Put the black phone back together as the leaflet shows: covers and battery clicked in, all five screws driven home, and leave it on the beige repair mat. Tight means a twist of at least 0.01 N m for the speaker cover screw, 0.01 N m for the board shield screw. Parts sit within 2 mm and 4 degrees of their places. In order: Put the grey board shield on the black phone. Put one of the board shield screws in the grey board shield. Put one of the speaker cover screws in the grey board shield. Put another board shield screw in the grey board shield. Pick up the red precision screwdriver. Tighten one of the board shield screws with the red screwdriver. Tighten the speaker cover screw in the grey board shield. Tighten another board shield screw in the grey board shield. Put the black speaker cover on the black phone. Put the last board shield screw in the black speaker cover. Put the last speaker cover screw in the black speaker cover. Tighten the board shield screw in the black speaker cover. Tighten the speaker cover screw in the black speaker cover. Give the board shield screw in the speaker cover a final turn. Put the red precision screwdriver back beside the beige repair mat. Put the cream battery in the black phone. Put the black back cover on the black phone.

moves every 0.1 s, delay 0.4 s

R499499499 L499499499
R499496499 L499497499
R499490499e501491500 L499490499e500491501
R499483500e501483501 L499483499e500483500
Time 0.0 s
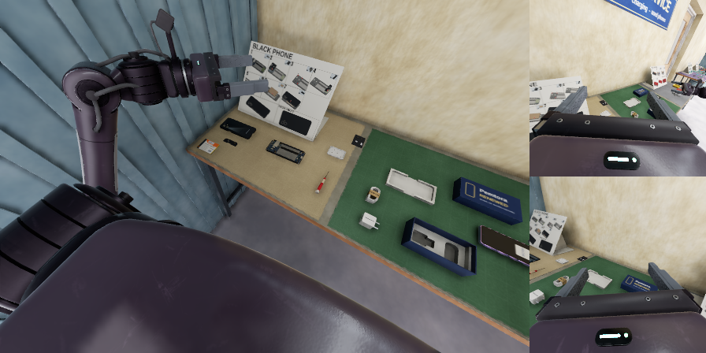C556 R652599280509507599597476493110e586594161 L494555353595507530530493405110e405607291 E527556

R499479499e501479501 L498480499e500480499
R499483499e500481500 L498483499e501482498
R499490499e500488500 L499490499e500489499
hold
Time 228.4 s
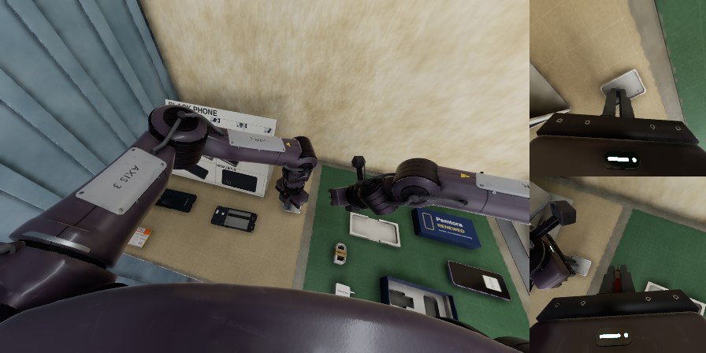C554 R555640334491585552598500518011e623550264 L520667335500600500567500426006e458562315 E505554

hold
hold
hold
hold
L499493498
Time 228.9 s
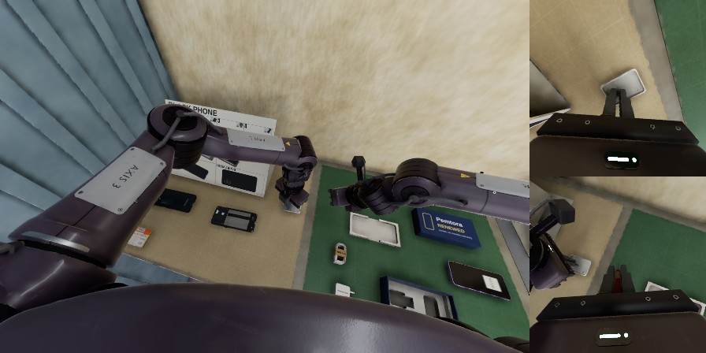C554 R555640334491585552598500518011e623550264 L520666335500600500567500426006e458562315 E505554

L497487497500499500508
L485487491500496500500
L473492483500494500500
R498499499 L464497477500492500500
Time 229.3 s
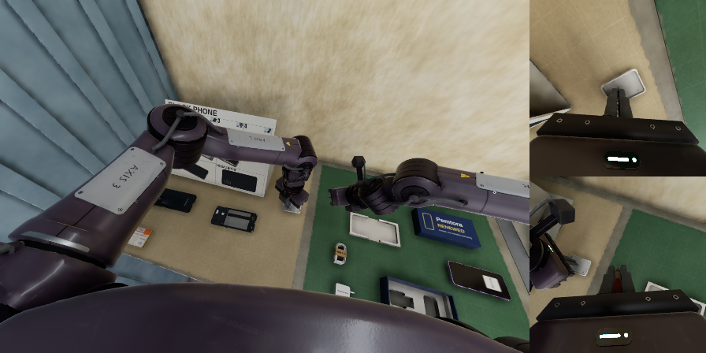C554 R555640334491585552598500518011e623550264 L520666335500600500567500426002e458562315 E505554

L460500475500490500500
L459501474500490500500
L460501474500490500500
L466501478499491500500
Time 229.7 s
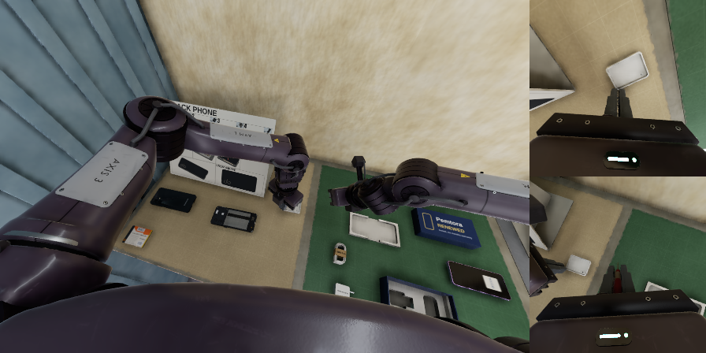C554 R555640334491585552598500518011e623550264 L512661330500600500572500430002e449559317 E505554

L472501482499493500500e476497496
L479501486500495500500e483499496
L485500490500497500500e487502496
L489500494500498501500e494501498
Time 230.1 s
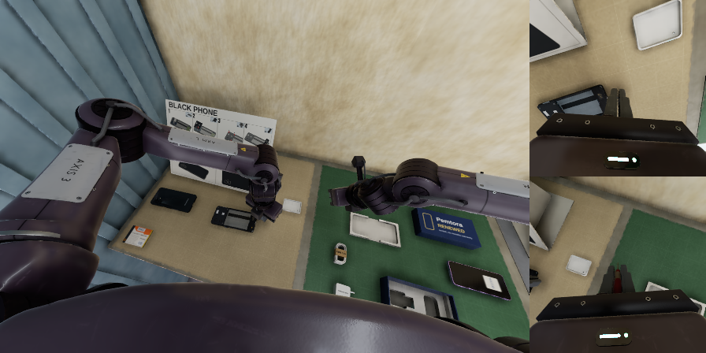C554 R556640334491585552598500518011e623550264 L495662319500600500582500443003e431559316 E505554

L493500496e496501499
L497499497500499500500e499499500
hold
hold
